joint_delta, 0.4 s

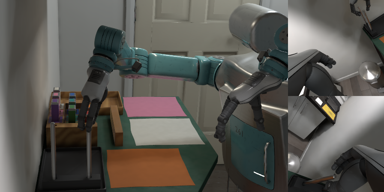R joints 113 18 -65 73 75 -80 0, 669 -53 995, 13 -11 -98, 65 76 0, 29, tips 15 25 124, 21 69 125, 4 69 125. L joints 147 62 -80 134 100 -98 73, 418 221 1043, 0 0 -100, -100 0 0, 96, tips 15 12 123, 21 -106 124, 4 -106 125. Torso joints 134. Base. Camera 1034 893 1416, -45 -83 -32, -88 47 4

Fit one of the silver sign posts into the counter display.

R484507497516491510506499t500499500i500499500
